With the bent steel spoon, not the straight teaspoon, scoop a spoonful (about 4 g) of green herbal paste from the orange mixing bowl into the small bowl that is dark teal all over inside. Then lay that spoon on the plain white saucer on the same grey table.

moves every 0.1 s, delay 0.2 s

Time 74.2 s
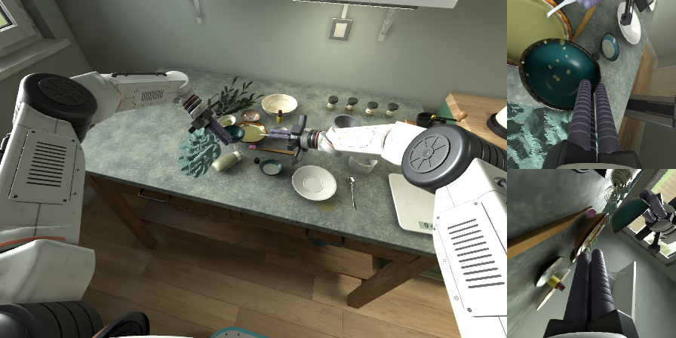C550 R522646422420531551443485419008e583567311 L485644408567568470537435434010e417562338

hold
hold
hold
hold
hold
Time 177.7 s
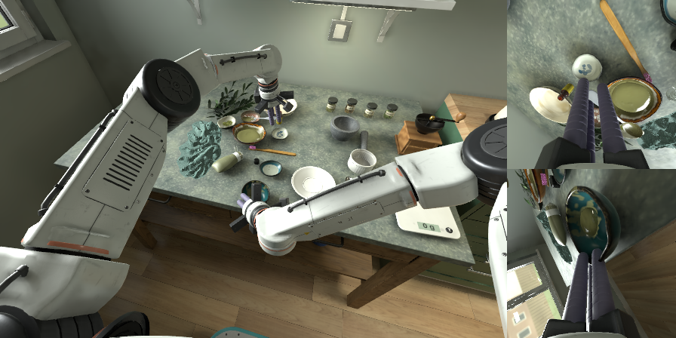C549 R497657356466560572581558490009e598561306 L527641434520597514440523423018e465558342

hold
hold
hold
hold
R500499499500500500511
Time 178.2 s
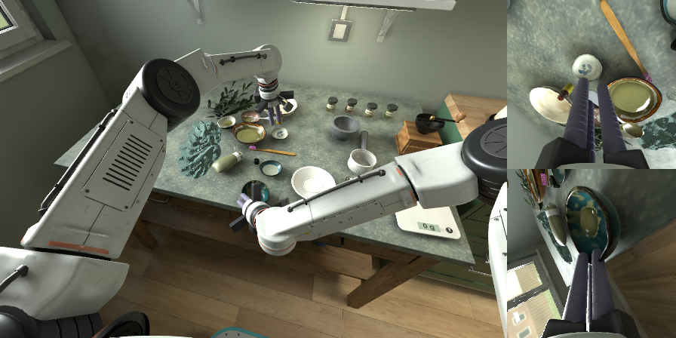C549 R497657356466560572581558490009e598561306 L527641434520597514440523423018e465558342

hold
hold
hold
hold
hold
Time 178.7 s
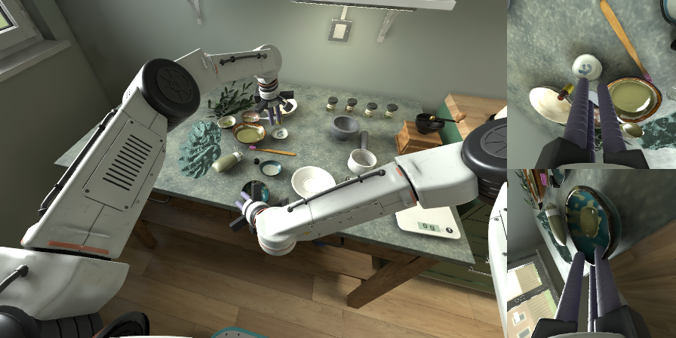C549 R497657356466560572581558490021e598561306 L527641434520597514440523423018e465558342

R501499498
R502497496
R504495493
R505492489
R506489487
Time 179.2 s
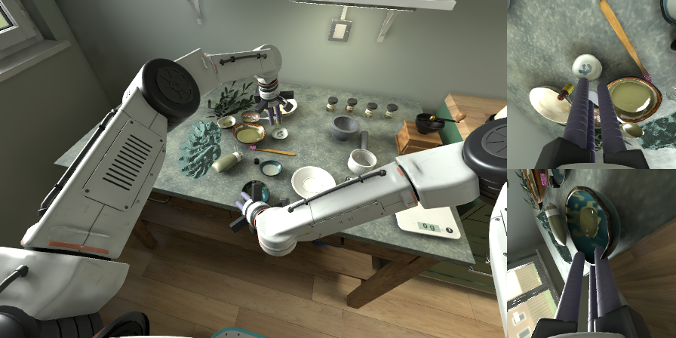C549 R497656355466560572581558490021e599560305 L527641434520597514440523423018e465558342

R508485484
R511482484
R518479488
R526479494499501500503
R535480502499502500500e536486475
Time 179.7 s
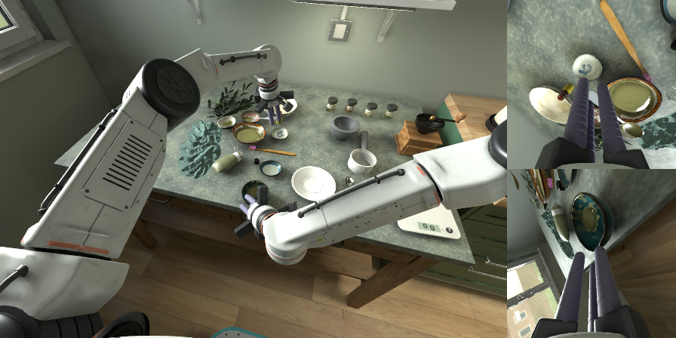C549 R501650348466560572581558490021e603555303 L527641434520597514440523423018e465558342

R542481508500502500506
R547483511500502500500
R549486511500503500500
R550490510500503500500
R551492508500504500503
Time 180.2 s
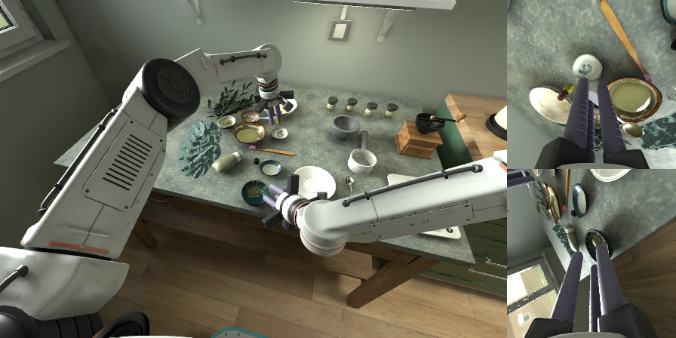C549 R521639350468561573580558487027e621546288 L527640434520597514440523423018e465557342

R553494507500504500500e532501461
R553496506500504500500e528504462
R553496504500505500500e523502463
R553496503500505499503e520501463
R553496500500505499500
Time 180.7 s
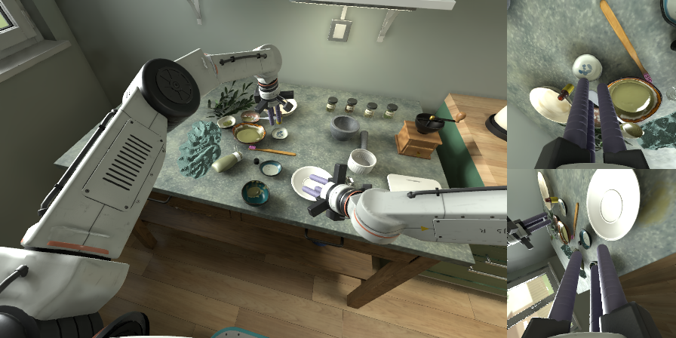C549 R550636355472560575579559482030e639545266 L527641434520597514440523423018e464558342

R552497496500506500500
R552497492500506500500
R552497490500506499504
R552496488500506499500e509503459
R551496488500506499500e509511458
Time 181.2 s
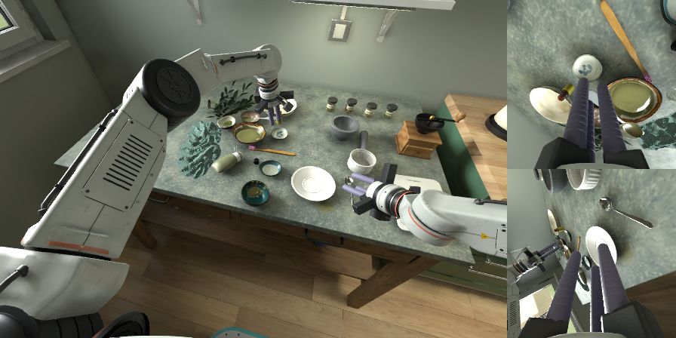C549 R582634354481560577576559474036e651546237 L527641434520597514440523423018e464558342

R548497489499506499500e508519461
R545498490499506499503e507523462
R538497491500505499500e504523469
R529497492500504500500e501516479
R524498493499503500500e499503488
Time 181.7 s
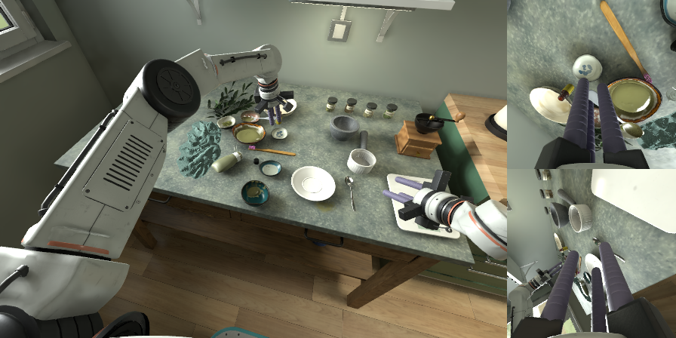C549 R607633349488560579574559466040e655555218 L526641435520597514440523423018e464558342

R523498494499503499500e498489492
R523497494500503499500e496479496
R523497493500503499500e493470502
R521497493500503499500e491465507
R512498495e494476507
